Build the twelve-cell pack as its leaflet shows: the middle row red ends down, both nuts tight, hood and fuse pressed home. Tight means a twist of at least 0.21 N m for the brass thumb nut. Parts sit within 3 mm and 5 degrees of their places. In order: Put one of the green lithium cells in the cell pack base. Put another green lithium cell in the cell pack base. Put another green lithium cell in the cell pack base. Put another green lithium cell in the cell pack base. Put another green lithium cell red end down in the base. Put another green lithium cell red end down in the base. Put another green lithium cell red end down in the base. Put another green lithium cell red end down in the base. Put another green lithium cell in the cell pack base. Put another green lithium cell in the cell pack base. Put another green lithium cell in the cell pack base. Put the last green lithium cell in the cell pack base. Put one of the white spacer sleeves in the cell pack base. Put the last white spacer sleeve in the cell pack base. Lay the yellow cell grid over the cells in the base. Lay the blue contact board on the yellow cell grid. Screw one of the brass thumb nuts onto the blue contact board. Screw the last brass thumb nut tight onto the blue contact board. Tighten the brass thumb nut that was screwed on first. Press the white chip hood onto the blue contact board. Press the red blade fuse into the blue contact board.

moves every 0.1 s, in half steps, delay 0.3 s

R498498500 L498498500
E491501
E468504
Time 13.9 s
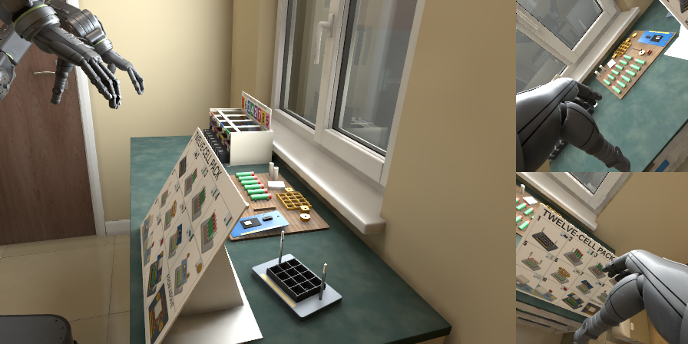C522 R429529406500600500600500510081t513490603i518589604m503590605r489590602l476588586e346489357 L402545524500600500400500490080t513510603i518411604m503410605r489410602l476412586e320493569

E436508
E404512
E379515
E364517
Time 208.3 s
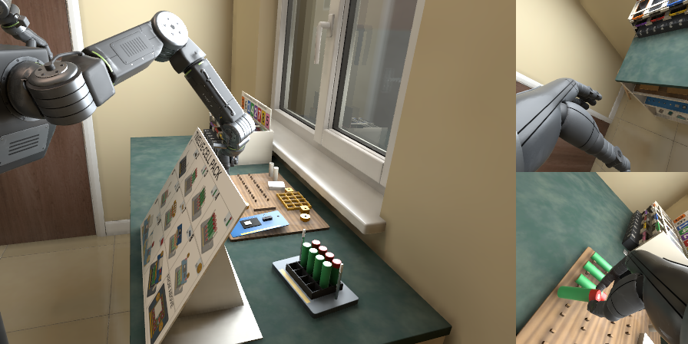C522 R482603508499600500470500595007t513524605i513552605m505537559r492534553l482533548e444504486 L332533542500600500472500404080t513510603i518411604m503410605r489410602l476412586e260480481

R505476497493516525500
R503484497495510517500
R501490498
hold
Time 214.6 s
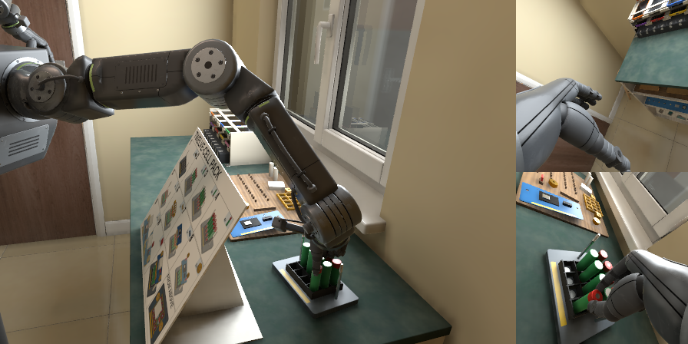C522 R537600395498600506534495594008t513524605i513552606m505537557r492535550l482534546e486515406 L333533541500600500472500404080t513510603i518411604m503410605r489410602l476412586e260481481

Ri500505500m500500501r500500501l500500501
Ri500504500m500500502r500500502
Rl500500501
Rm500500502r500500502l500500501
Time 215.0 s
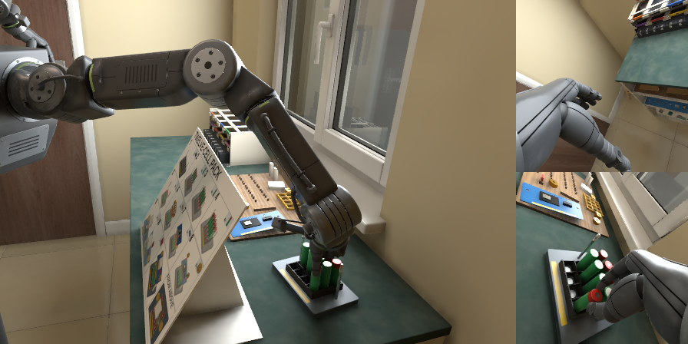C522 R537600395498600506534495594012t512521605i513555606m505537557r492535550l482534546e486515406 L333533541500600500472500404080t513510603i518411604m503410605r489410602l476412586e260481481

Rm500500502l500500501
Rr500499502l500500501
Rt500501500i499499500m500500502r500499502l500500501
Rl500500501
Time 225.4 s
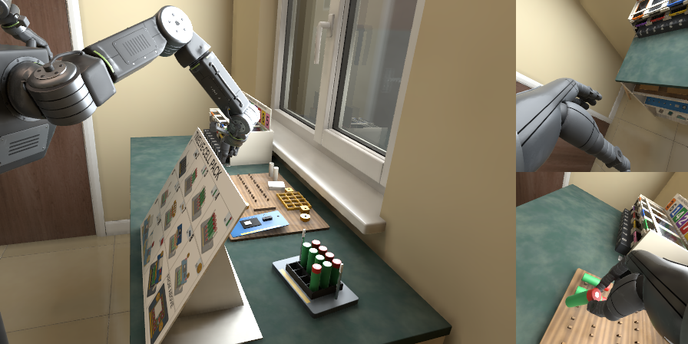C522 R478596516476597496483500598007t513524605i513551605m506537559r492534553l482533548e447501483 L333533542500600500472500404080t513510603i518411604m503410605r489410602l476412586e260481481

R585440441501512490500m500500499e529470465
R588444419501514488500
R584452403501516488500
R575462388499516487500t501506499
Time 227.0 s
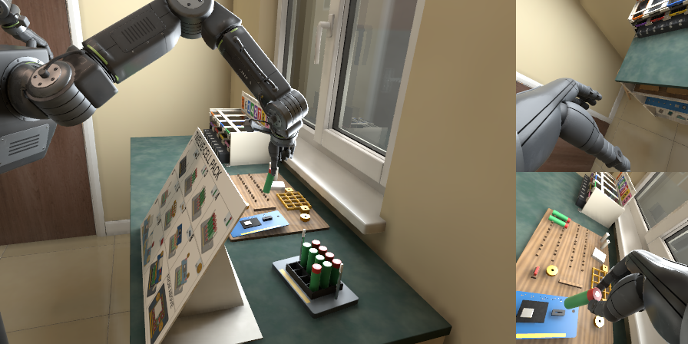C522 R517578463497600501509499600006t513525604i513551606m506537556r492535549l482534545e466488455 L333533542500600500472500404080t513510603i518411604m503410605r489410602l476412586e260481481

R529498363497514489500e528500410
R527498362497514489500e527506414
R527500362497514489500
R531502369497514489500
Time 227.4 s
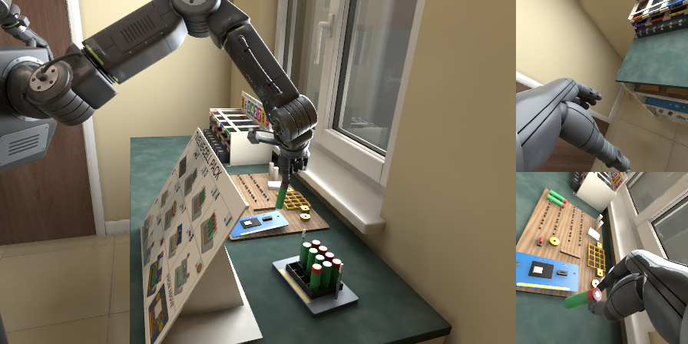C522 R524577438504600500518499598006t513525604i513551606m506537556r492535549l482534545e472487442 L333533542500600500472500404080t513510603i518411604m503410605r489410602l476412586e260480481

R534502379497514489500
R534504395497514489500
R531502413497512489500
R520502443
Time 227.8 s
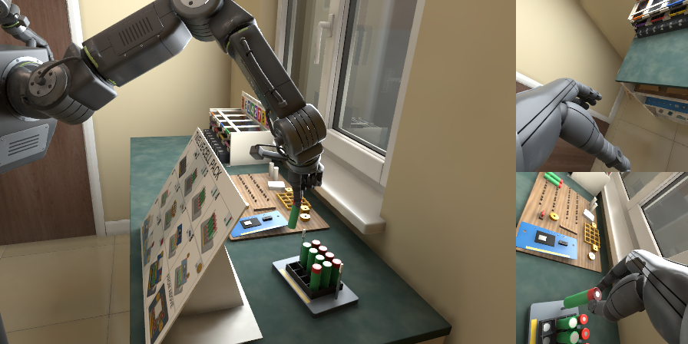C522 R529577416509600499525499597006t513525604i513551606m506537556r492535549l482534545e477489429 L333533541500600500472500404080t513510603i518411604m503410605r489410602l476412586e260480481

hold
R503498488
hold
R499498498498502499500
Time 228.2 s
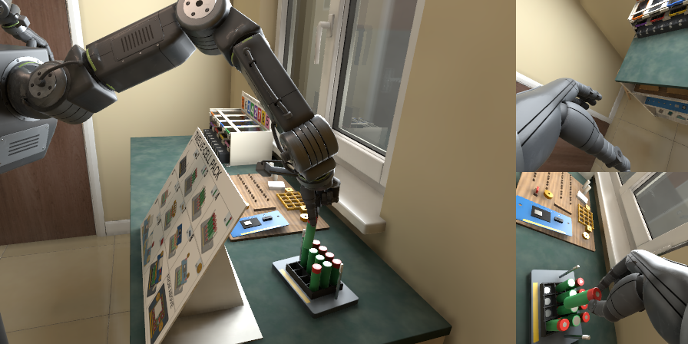C522 R534578402514599497532498595006t513525604i513551606m506537556r492535549l482534545e480494422 L333533541500600500472500404080t513510603i518411604m503410605r489410602l476412586e260480481

hold
hold
R496520499506502493500
R497546497512502489500
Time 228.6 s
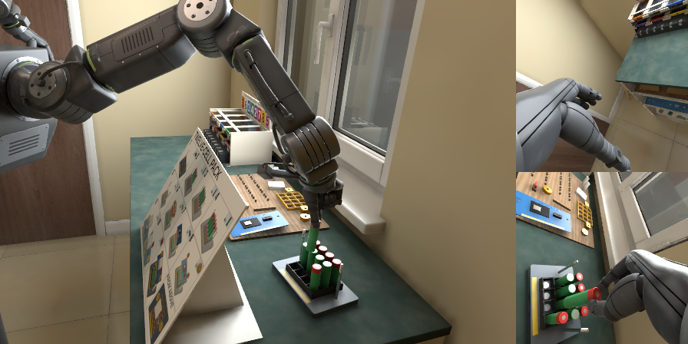C522 R535578400515599496532499595006t513525604i513551606m506537556r492535549l482534545e480494421 L333533542500600500472500404080t513510603i518411604m503410605r489410602l476412586e260480482

R497572497512502489500
R497586497e518544459
R497582497
R498570499
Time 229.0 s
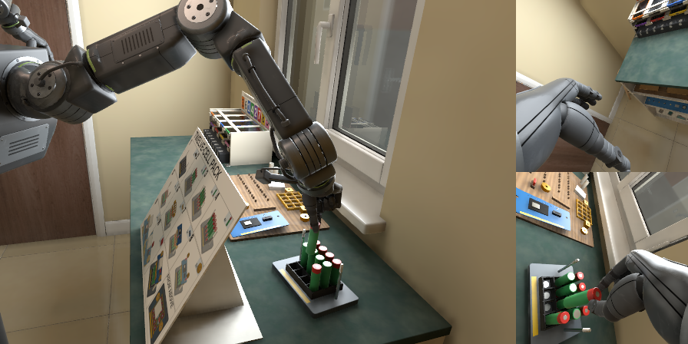C522 R535581400517598498533496594006t513525604i513551606m506537556r492535549l482534545e481495420 L333533542500600500472500404080t513510603i518411604m503410605r489410602l476412586e260480482

R496556499
R496544499
R496528499
Rt500506499i502492498m500500499l500500499
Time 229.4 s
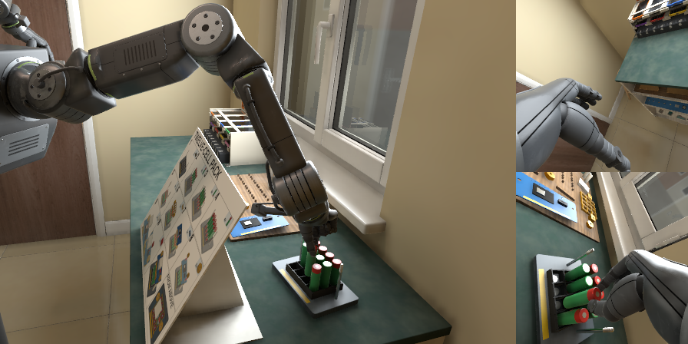C522 R535594400520598501534492594006t513525604i513551606m506537556r492535549l482534545e484502414 L333533541500600500472500404080t513510603i518411604m503410605r489410602l476412586e260480482

R499514498500500500500
Rt499505499i501494498
Ri500495498m500500501r500500501l501500501
hold
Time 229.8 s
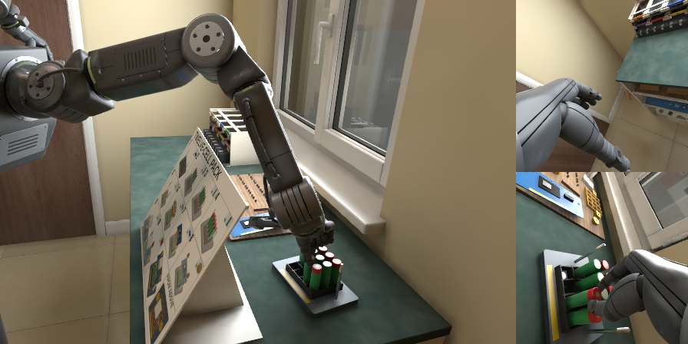C522 R535600400520598501533492594006t513525604i513551606m506537555r492535549l482534545e485506412 L332533542500600500472500404080t513510603i518411604m503410605r489410602l476412586e260480482

Rt501505499m500500502r500499501
hold
Rt500503499i500497499m499500500
R499498498t499500500i500500501m500500499r500501500
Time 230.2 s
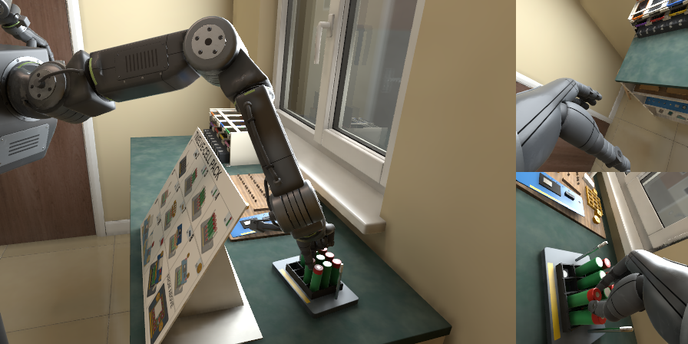C522 R535601400521598501533492594006t512525604i513551605m506537555r492535550l482534545e485506412 L333533542500600500472500404080t513510603i518411604m503410605r489410602l476412586e260480482

Rt500499500i500501500
Rt500498500i500501500
Rt500498500i500502499
Rt500497500i500503500
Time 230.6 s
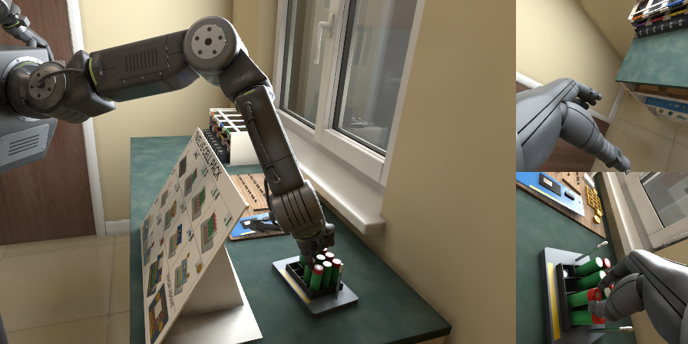C522 R535601400521598501533492594007t512524604i513552606m505537556r492535550l482534545e485506412 L333533542500600500472500404080t513510603i518411604m503410605r489410602l476412586e260480482

Rt500497500i500504500
hold
hold
hold
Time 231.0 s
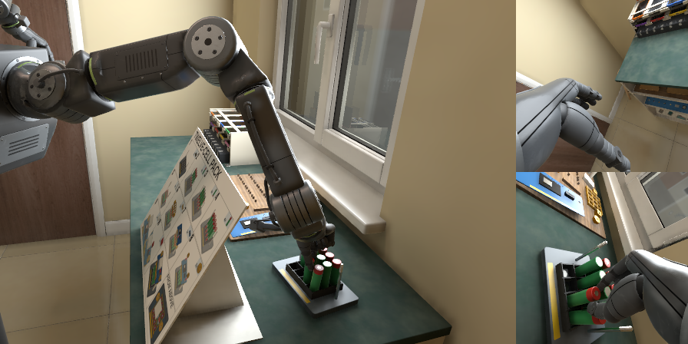C522 R535601400521598501533492594011t512522604i513554605m506537556r492536550l482534545e485506412 L333533542500600500472500404080t513510603i518411604m503410605r489410602l476412586e260480482

hold
hold
R496466499t500499500
R497436503
R492414527500496500500i500501500m500500501
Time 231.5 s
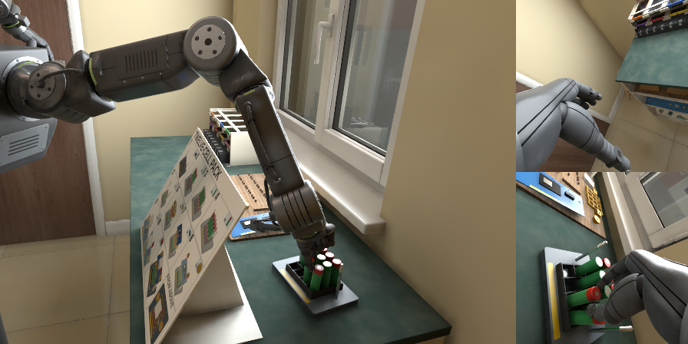C522 R535601400521598501533492594014t512520604i513556606m506537556r492536550l482534545e485506412 L333533542500600500472500404080t513510603i518411604m503410605r489410602l476412586e260480482

R486416556499492502500t500501500m500500502r500499501l500500501
R480438592499488504500t501501500i500501500m500500504r500498503l500499502e472436554
R475466618500486506500m499500504l500499502e472446556
R470486635500484506500m499500504r500499503l500499502e474456555
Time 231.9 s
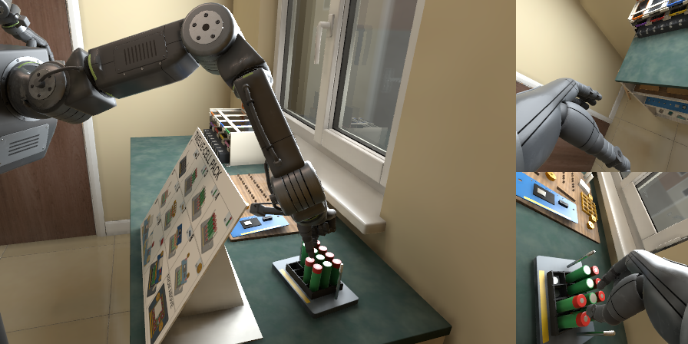C522 R535593401521598501533492594015t512519604i513557606m506537556r492536550l482534545e483501415 L333533541500600500472500404080t513510603i518411604m503410605r489410602l476412586e260480482

R466498640500482506500m500500502l500499502
R462504641500480506500m500500502r500500502l500500501
R460510642500478506500l500500501
R456514641500476508500
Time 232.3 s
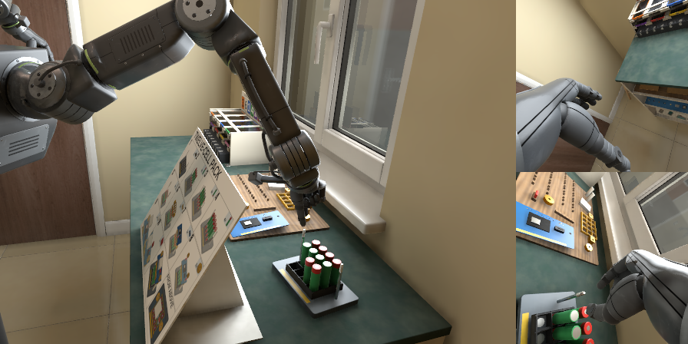C522 R532586418519598502527493596015t512520604i513558606m505537561r492534553l482533548e479492424 L333533542500600500472500404080t513510603i518411604m503410605r489410602l476412586e260480482

R454516639498476508500l501500501
R452520638498476508500e485498554
R450520638498476508500
R447520637500476506500
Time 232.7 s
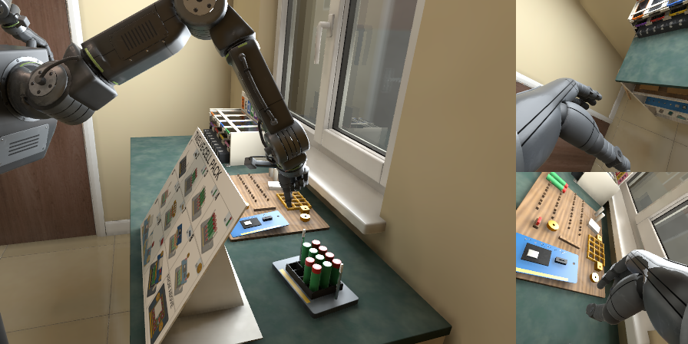C522 R526587441515599503516495599015t512520604i513558606m505536562r492534555l482533549e475488434 L333533542500600500472500404080t513510603i518411604m503410605r489410602l476412586e260480481

R443520634500476506500
R439520633498478506500
R438520632498478508500
R434520631498478508500
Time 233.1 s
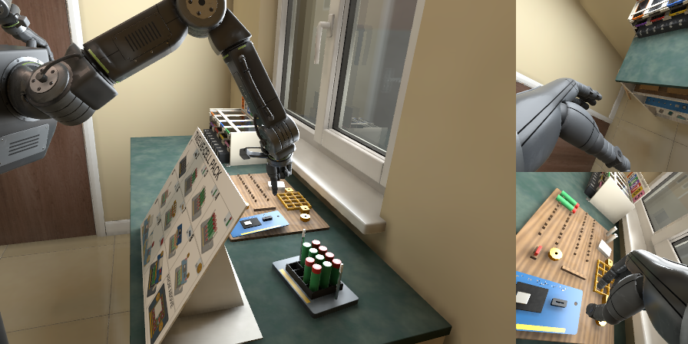C522 R517591466510599503501497600015t512520604i513558606m505536562r492534555l483533550e473488443 L333533542500600500472500404080t513510603i518411604m503410605r489410602l476412586e260480481

R430520628498476508500e454532603
R427522627498476506500e434542623
R423522624498476506500e417554632
R421524623498478506500e406566627
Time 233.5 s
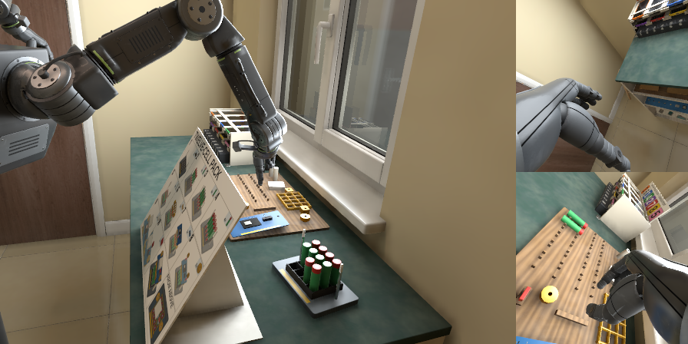C522 R507595487506600502489499599014t512520604i513558606m505536562r492534555l483533550e469491455 L333533542500600500472500404080t513510603i518411604m503410605r489410602l476412586e260480481

R422526619498480506500e412566606
R428534615498482506500
R439540605499486504500
R452544590
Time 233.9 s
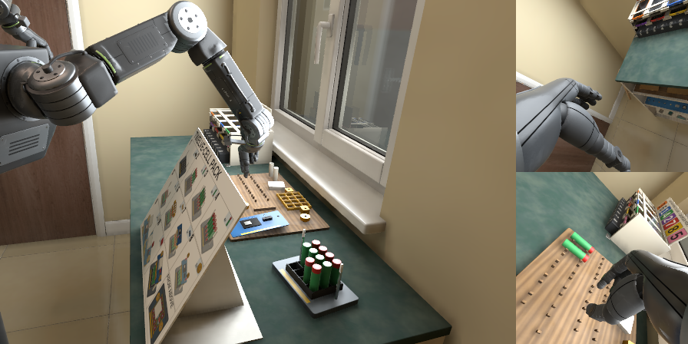C522 R496598507502600501477500597014t512520604i513558606m505536562r492534555l483533550e457498474 L333533542500600500472500404080t513510603i518411604m503410605r489410602l476412586e260480481

R465544571e467560536
R479532546e473550528
R489518524
hold
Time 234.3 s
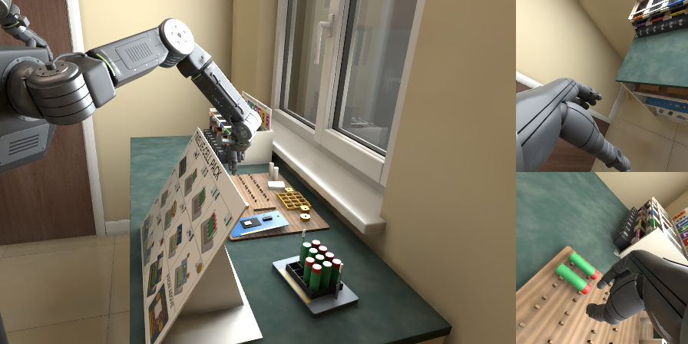C522 R486605523500600499469501595014t512520604i513558606m505536562r492534555l483533550e447508485 L333533542500600500472500404080t513510603i518411604m503410605r489410602l476412586e260480481

hold
hold
hold
hold
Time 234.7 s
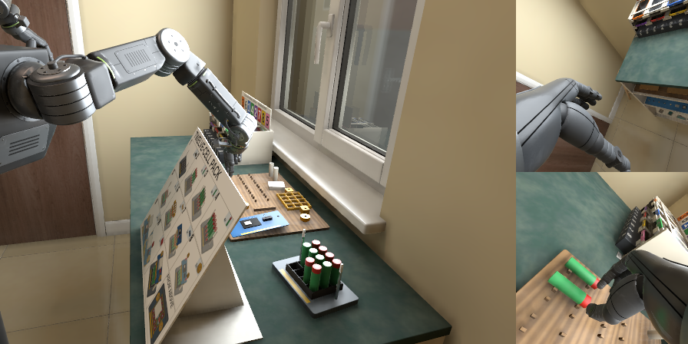C522 R484608528500600500469500595014t512520604i513558606m505536562r492534555l483533550e444513489 L332533542500600500472500404080t513510603i518411604m503410605r489410602l476412586e260481481

hold
R499512496
R497526495e498528508
R497536495e495536509
R499534496e495538509
R499524498500500500500e494528507
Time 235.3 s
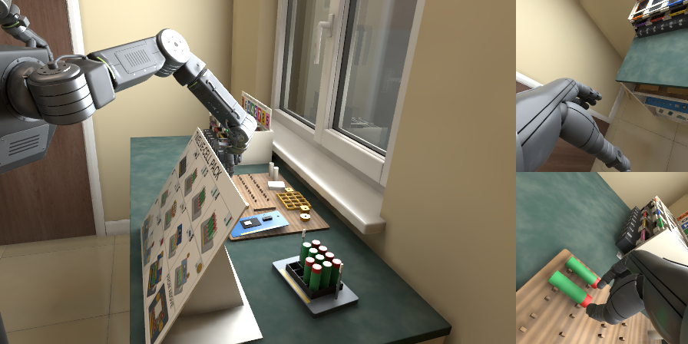C522 R484609528500600500469500595014t512520604i513558606m505536562r492534555l483533550e444514489 L332533542500600500472500404080t513510603i518411604m503410605r489410602l476412586e260481481

R499512498
hold
Ri499502500
hold
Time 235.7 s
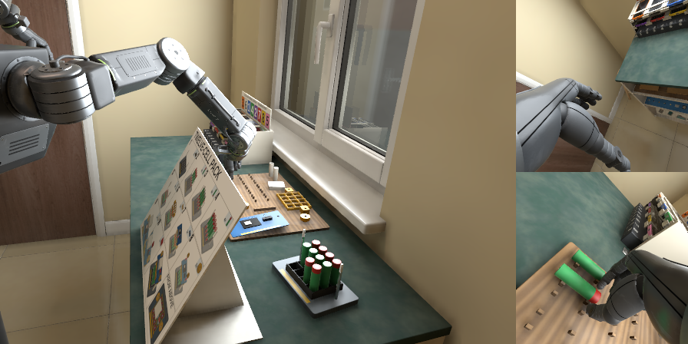C522 R484614528500600500469500595014t512520604i513557605m505536562r492534555l483533550e443519490 L333533542500600500472500404080t513510603i518411604m503410605r489410602l476412586e260480481

Ri499503500
Rt501503500i500499500
Rt501500500i500497500
hold
Ri500496500
hold
Rt501504499i501498499m500500499r500500499
Rt501505499m500500498r500500498l500500499
Rl500500498
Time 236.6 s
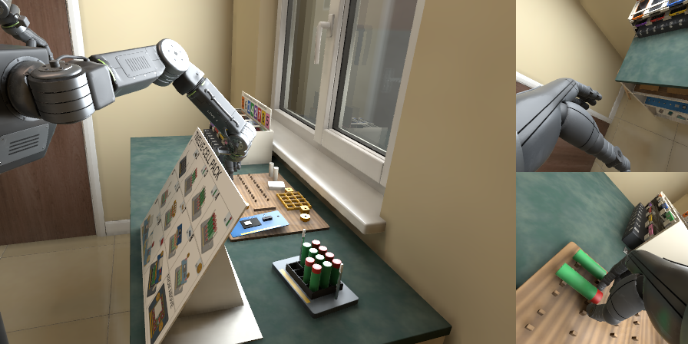C522 R484615528500600500469500595013t512520604i513554605m505536562r492534555l483533550e443520490 L333533542500600500472500404080t513510603i518411604m503410605r489410602l476412586e260480481

Ri500497500m500500498r500500498
Rm500500498l500501499
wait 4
R499498498
R499496498
R499492498
R497486497
R495480496
R489474495t500503500r500501499l500500499
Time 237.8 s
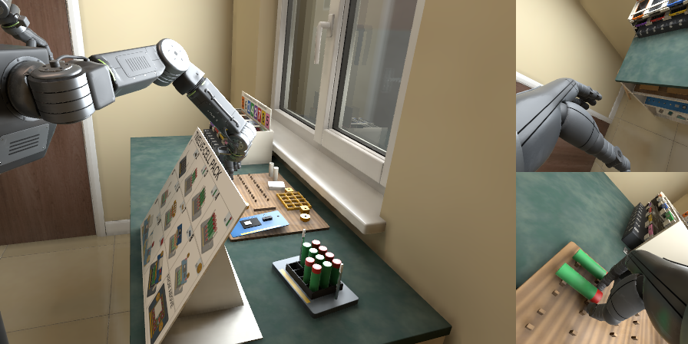C522 R484615528500600500469500595011t512521604i513554605m505537559r492534553l482534548e443520490 L333533542500600500472500404080t513510603i518411604m503410605r489410602l476412586e260480481

R487470494t500502500
R481466493
R479464492t500502501i500497501m500500504r500499503l500499503
R474466490t500503501
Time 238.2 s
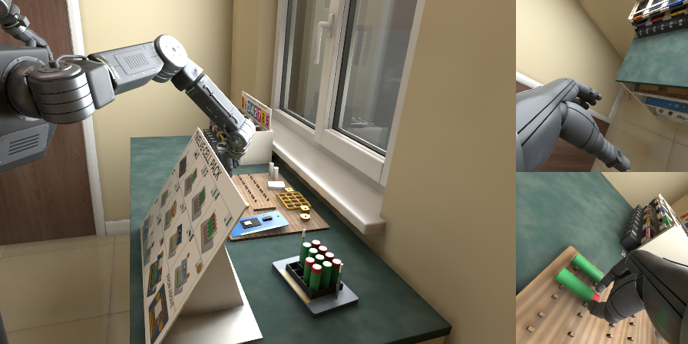C522 R483611527500600500469500595006t513525604i513551605m505536559r492534552l482534547e442517491 L333533542500600500472500404080t513510603i518411604m503410605r489410602l476412586e260480481

R472468490i501495500
R468474489t500505500i501493499r500500501
R472480488t500505500i501494499
Rt500505500
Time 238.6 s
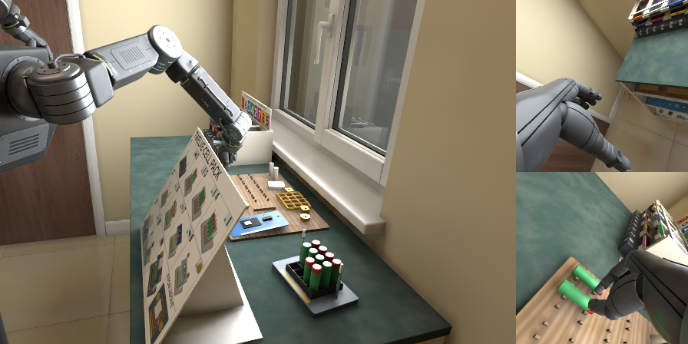C522 R479606526500600500469500595003t513527605i513549606m505536562r492533555l482533550e438512491 L333533542500600500472500404080t513510603i518411604m503410605r489410602l476412586e260480481

Rt500505500
R497498497i499500500
Rt500504498i500497499m500500499r500500499l500500499
R501500498t500504498i501496499m500500498
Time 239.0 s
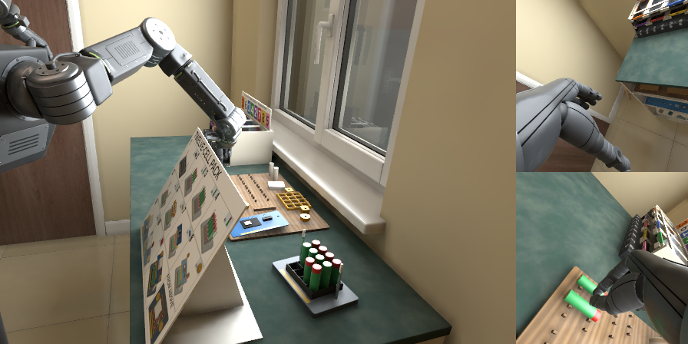C522 R476603525500600500470500595000t513532605i514543605m505536563r492533555l482533550e434508491 L332533542500600500472500404080t513510603i518411604m503410605r489410602l476412586e260480481

R516502502t500501499i500498499
R537508508500498500500t500494500i499506500m500500499
R548518514t500489500i499513500m500500501r500500501l501500501
R548528514t500488500i499514500
R535528510
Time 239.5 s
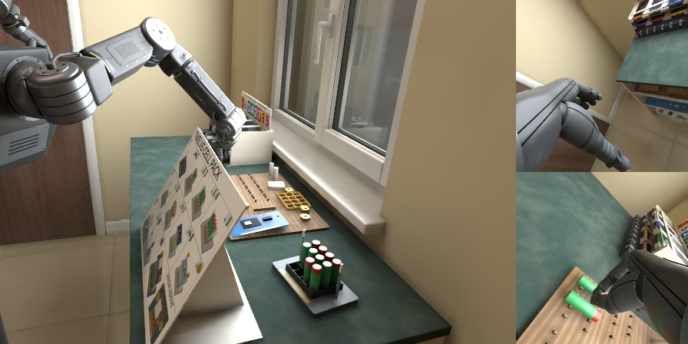C522 R476603525500600500469500595000t513533604i514543605m505537561r492533554l482533549e435508491 L332533542500600500472500404080t513510603i518411604m503410605r489410602l476412586e260480481

R520518504
hold
hold
hold
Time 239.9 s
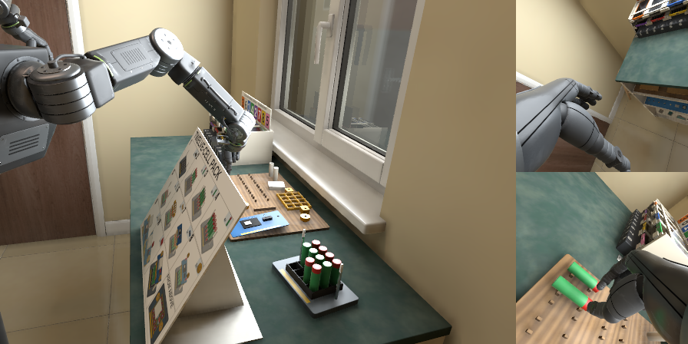C522 R483607527500600499468501595012t512522604i513557605m505537562r492533555l483533550e440515491 L333533542500600500472500404080t513510603i518411604m503410605r489410602l476412586e260480481

hold
R501514498
R501526498500498500500
R501536498
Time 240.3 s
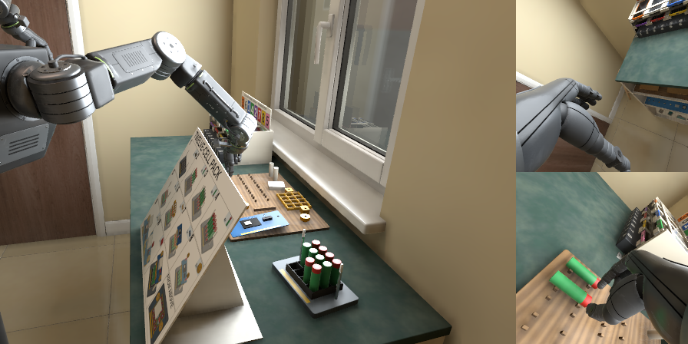C522 R484608528500600500469500595014t513520604i513558605m505537562r492533555l483533550e441516491 L332533542500600500472500404080t513510603i518411604m503410605r489410602l476412586e260480481

R500534500
R499524498
R499512498
hold
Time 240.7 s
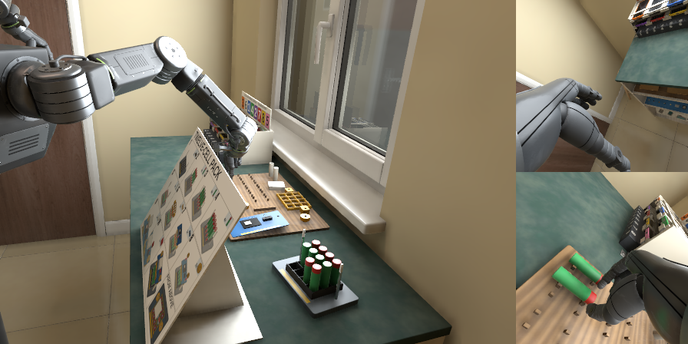C522 R484612528500600500468500595014t513520604i513558605m505537562r492533555l483533550e442519491 L333533542500600500472500404080t513510603i518411604m503410605r489410602l476412586e260480481

hold
hold
Rt500503500i500499500
Rt500505500i500497500
Rt500505500
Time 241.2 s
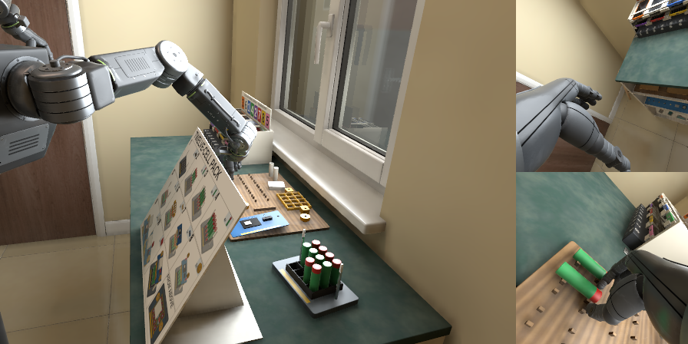C522 R484614527500600500468500595014t513520604i513557605m505537562r492533555l483533550e442521491 L333533542500600500472500404080t513510603i518411604m503410605r489410602l476412586e260480481

Rt500499500i500497500
Ri500497500
Rt501502500i500501500
Rt501505499i500498499m500500499r500500499l500500499
Rm500500498r500501498l500500498
Rr500500498
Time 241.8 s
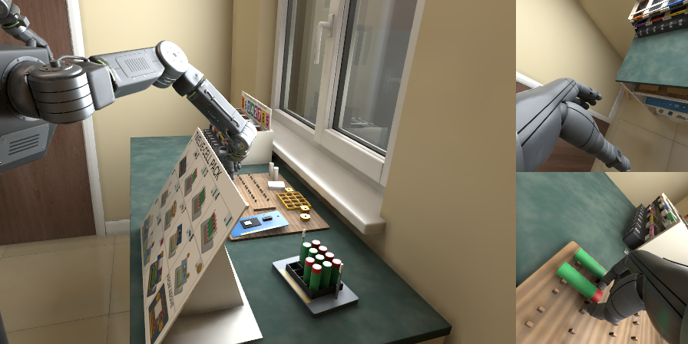C522 R484615528500600500468500595011t512521605i513554605m505537562r492533555l483533550e442521491 L333533542500600500472500404080t513510603i518411604m503410605r489410602l476412586e260480481

Rm500500498r500501498
Rl500501499
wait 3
R498496499
R498494499
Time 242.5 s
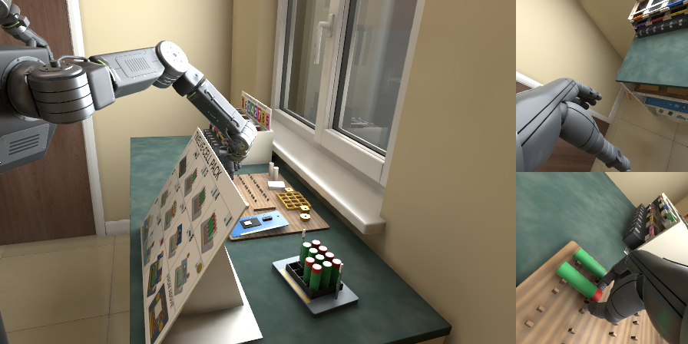C522 R484615528500600500468500595009t512524604i513554605m505537559r492535553l482533548e442521491 L333533542500600500472500404080t513510603i518411604m503410605r489410602l476412586e260480481

R498492499
R497488497e503488497
R495482496
R491474495t501503500
R487468494
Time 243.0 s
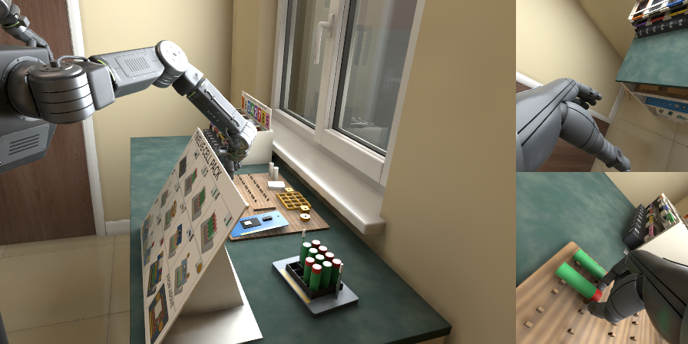C522 R484614528500600500468500595008t512524604i513553604m505537559r492535552l482534547e442521491 L333533542500600500472500404080t513510603i518411604m503410605r489410602l476412586e260480481

R481466493
R477464492
R474466488i500502501m500500503r500499503l500499503
R472468488t500503500i500499501
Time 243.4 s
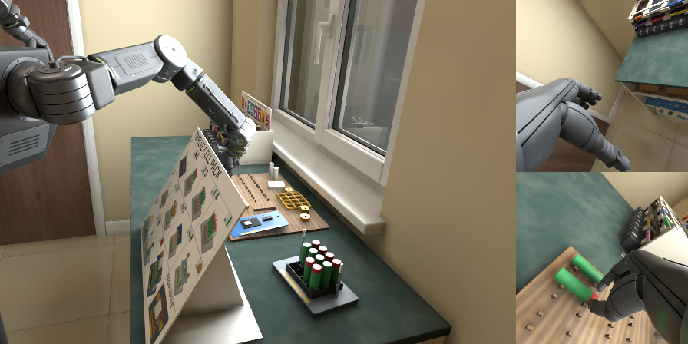C522 R483611527500600500468500595005t513527604i513553604m505537559r492535552l482534547e441517491 L333533542500600500472500404080t513510603i518411604m503410605r489410602l476412586e260481481

R470474487i500498501
R470476487499502502500t500503500i500496500
R477478492497506510500t500503500i501495500
R489480495496506513500i501495500
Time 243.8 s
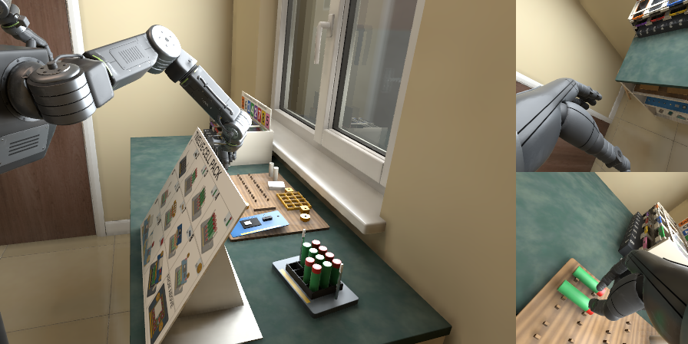C522 R479606526500600500468500595005t513528604i513554605m505536561r492534555l482533550e437511491 L332533542500600500472500404080t513510603i518411604m503410605r489410602l476412586e260481481

Rt500503500i501495500
Rt500503501i500495500
Ri500495500
Rt499504500
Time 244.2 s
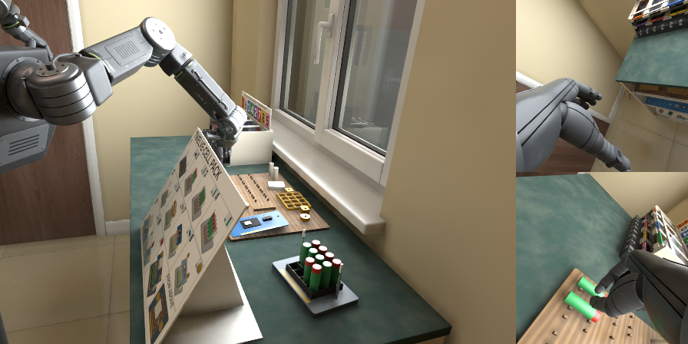C522 R475602525497600499470500595000t513531604i514548606m505537562r492534555l482533550e435508491 L332533542500600500472500404080t513510603i518411604m503410605r489410602l476412586e260481481

Rt500505498i501494498r500500499l500500499
R508504500501498498500t500504498i500497499
R529516508502496492500t500497499i499504500
R544528513503496488500t500491500i498513501r500500501
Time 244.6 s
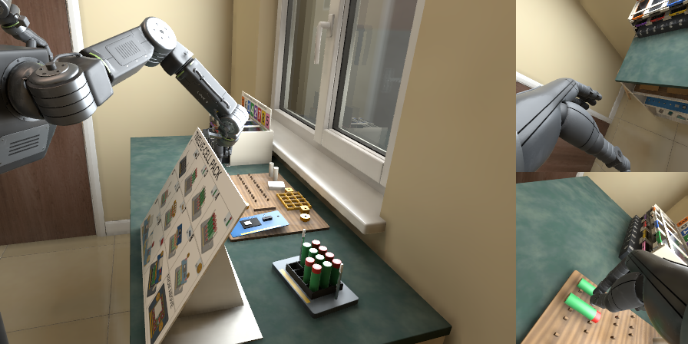C522 R475601525494600498471500596000t513533605i514543606m505537562r492534555l482533550e435508491 L333533542500600500472500404080t513510603i518411604m503410605r489410602l476412586e260481481

R548538514t500488500i498516500l500500501
R540536511
R526524505503500497500i500507499
hold
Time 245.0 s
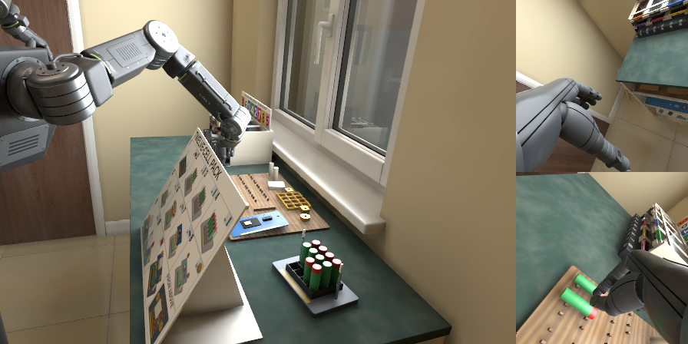C522 R479603526497600499469500595000t512530604i514546606m505537562r492534555l482533549e437511491 L332533542500600500472500404080t513510603i518411604m503410605r489410602l476412586e260481481

hold
hold
hold
hold
